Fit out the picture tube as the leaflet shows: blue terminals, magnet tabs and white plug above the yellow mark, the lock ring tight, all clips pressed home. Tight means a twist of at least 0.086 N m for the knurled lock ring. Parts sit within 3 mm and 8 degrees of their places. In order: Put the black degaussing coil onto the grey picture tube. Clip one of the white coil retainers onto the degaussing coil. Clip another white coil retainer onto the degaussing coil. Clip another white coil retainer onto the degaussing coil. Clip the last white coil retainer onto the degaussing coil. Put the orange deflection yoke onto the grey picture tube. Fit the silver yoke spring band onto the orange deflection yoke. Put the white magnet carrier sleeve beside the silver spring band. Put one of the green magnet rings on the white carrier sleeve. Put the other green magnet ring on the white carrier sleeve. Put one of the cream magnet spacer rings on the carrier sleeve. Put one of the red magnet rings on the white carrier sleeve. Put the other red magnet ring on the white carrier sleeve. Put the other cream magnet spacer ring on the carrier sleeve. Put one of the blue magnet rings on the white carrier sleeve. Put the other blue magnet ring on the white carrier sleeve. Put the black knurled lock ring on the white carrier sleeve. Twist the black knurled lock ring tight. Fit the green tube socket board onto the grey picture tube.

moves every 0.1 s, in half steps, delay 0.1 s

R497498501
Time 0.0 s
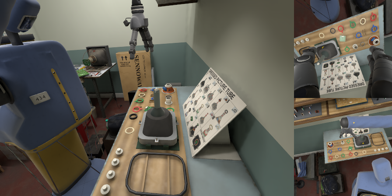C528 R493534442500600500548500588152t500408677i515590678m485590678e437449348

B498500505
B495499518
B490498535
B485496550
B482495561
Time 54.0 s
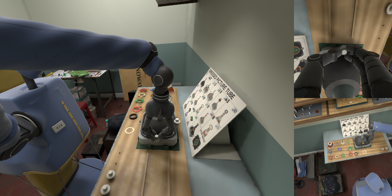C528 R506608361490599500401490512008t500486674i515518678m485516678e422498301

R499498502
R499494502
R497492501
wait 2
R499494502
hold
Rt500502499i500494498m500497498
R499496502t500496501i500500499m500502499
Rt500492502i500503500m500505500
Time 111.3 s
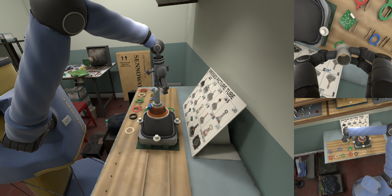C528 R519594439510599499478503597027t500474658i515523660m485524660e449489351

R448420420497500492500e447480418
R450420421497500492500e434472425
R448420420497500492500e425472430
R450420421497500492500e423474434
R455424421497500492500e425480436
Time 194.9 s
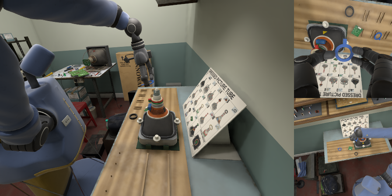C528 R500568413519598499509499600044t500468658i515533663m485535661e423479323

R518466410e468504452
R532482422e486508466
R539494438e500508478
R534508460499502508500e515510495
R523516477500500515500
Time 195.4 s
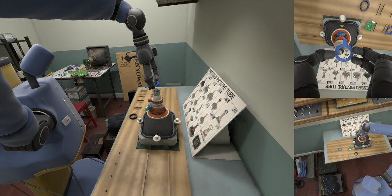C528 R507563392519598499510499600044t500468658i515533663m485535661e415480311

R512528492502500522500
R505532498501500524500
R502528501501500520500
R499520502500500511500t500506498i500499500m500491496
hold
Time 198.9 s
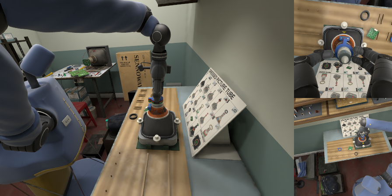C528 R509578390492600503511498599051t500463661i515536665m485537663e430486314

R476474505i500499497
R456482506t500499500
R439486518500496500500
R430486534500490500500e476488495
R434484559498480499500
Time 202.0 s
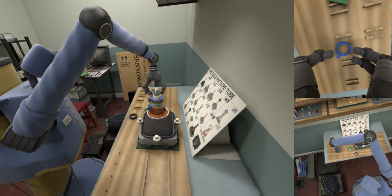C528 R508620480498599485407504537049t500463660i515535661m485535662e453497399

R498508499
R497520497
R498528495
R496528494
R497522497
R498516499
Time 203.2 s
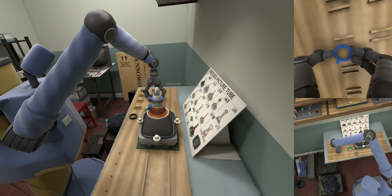C528 R508628479498599486407503537049t500463660i515535661m485535661e457501398

R498502499
Rm500501501
hold
Rt500504499i500496499m500496500
R498502499t500505499i500495499m500495500
Rt500504499i500496499
Rt500498500i500499499m500501500
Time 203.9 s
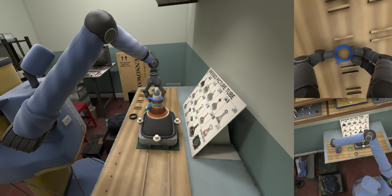C528 R508628479498599486407503537045t500465659i515532661m485534660e457501397

Rt500501499i500497498m500499499
hold
Rt500502499
Ri500498500m500498500
hold
Rt500503499i500496500m500497500
hold
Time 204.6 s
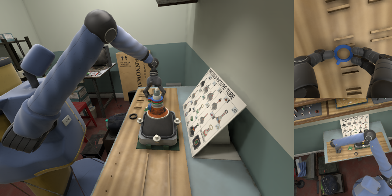C528 R508628479498599486407503537045t500466659i515532660m485534660e457501397

hold
R499484502
R498464499500494500500
R495440485502478501500e463462489
R491422468502458501500
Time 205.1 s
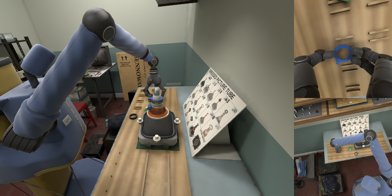C528 R508624478498599486406503534043t500466658i515531660m485532660e456499397

R487404453502442501500e442438452
R487396443504432502500e455448432
R487398432501426503500e465458416
R486404425499424502500e479470405
R484412418499422502500e484478396
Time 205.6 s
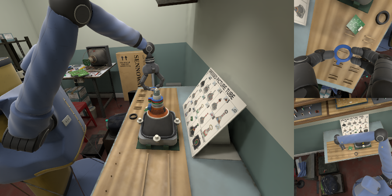C528 R505599463505599489403502476043t500466658i515530660m485532660e442484381

R483420411497422501500e477482393
R481428404496424500500e465480397
R478434400494424500500e451476400
R479440394494424500500e457486394
R478444391492426499500e451490393
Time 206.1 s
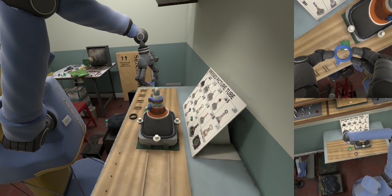C528 R501580438512599493442501419043t500466658i515530660m485532660e433478352

R480448390492426499500e448494394
R480450392491426496500e454502392
R482452391489430495500e449504399
R490454394489434495500e438502414
R504462406490444498500e447502435
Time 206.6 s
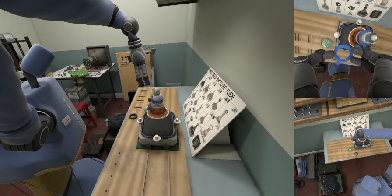C528 R496567409519598497504496400043t500466658i515530660m485532660e419477322

R523470423492458499500e466504456
R543484442494478500500e493504480
R554496459497492501500e513506499
R546510478499500508500
R531518487500500515500
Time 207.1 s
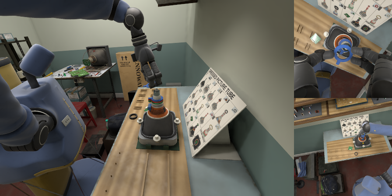C528 R506563392519598498531493405043t500466658i515530660m485532660e412478311

R515526495502500522500
R505532498503502525500
R501530503501502518500
R499520502500500511500
R497508501
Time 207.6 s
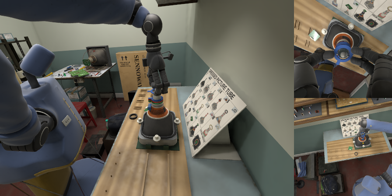C528 R509571391501600500531499405043t500466658i515530660m485532660e422481316

hold
hold
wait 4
R497504501501502498500
R499510502499504497500
R497512501
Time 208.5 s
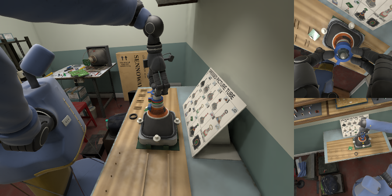C528 R509572391501600500530500405043t500466658i515530660m485532660e423482316

R497510503
R497512501
R499516502
R499516502
R497512501
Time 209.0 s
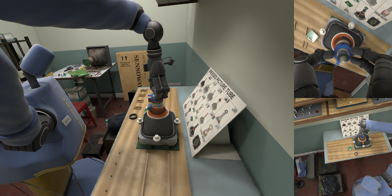C528 R509576391501600499529499404043t500466658i515530660m485532660e425483315

hold
hold
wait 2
Ri500498499
R497494501t500501500i500499500m500499500
Rt500499500i500501500m500501500
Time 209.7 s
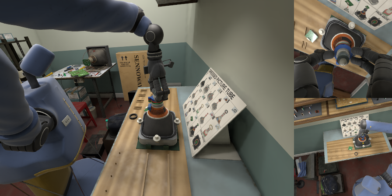C528 R509578391501600499529499404043t500466658i515530660m485532660e426484314

Rt500498500i500502500m500502501
Rt500496501i500504500m500504503
Rt500496502i500504501m500504504
Rt500498502i500505503m500502502
Rt500499503i500505506m500503504
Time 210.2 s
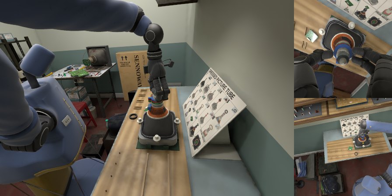C528 R509578391501600499529499404051t500462660i515534661m485536663e426484314

Rt500498504i500504505
Rt500499503
hold
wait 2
R497484503t500502498i500499500
R493472501t500504497i500497499m500497499
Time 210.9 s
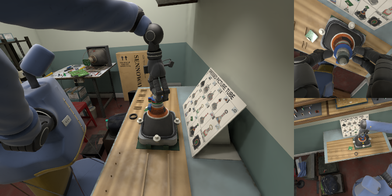C528 R509578391501600499529499404056t500461664i515539666m485539667e426484314

R478472495t500501497i500497496m500497496
R461482490t500501500i500498500m500498500e472494478
R438490492t500503500i500498501m500498501e466498467
R424496501t500506498i500496500m500496500e466502462
R414508525t500505498i500496499m500496499e479506467
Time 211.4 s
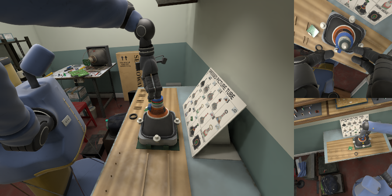C528 R499573389502600499529499404048t500465662i515536666m485536666e419482311

R413520548e495506481
R411532565t500494502i500505500m500504500
R412542572t500496501i500503500m500503500e544530488
R425556573t500495501i500503498m500503498e565538494
R442572571e568534509
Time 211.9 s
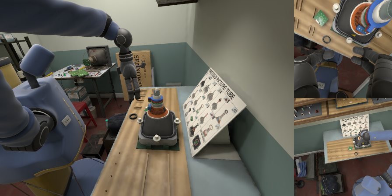C528 R477581403502600499529498404049t500464661i515536665m485536665e419484306

R462586571e569528526
R478596569e576530536
R494602562503500503500e579536539
R501602556e578538541
R503592545e568538535
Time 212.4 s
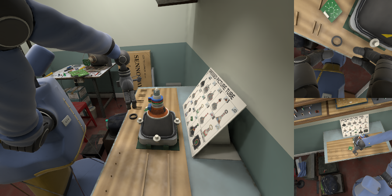C528 R471605420501600499529498404051t500463661i515536663m485536663e437490316

R502576533e556532527
R501552520
R500530511
R498514504
hold
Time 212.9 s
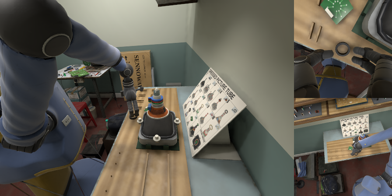C528 R471620426500600500529499404051t500463661i515536663m485536663e449497324

hold
hold
hold
R497508503
R496520505
R497530503
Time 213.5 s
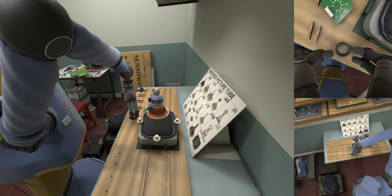C528 R471622426500600500529500404051t500463661i515536663m485536663e450498324

R499532502
R497526501
R497514503
R497506503
hold
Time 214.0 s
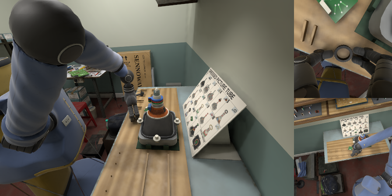C528 R471628427500600500529500404051t500463661i515537662m485537662e455501325

hold
Rt500505498i500494498m500494498
hold
hold
Rt500497500i500496499m500496499
Rt500499501i500498499m500498499
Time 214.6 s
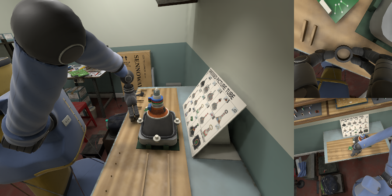C528 R471629427500600500529500404044t500466659i515532661m485532661e455501325

Rt500502500i500497499m500497499
Rt500505499i500497498m500497498
Ri500497499m500497499
Rt500505497i500496499m500496499
Rt500506497i500495499m500495499
hold
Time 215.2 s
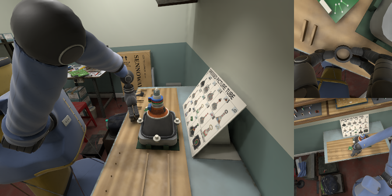C528 R471629427500600500529500404042t500466659i515530660m485531660e455501325

hold
R497480501e489492495
R497462501e478484491
R501444498500498500500e470478483
R505432493501498498500e465476479
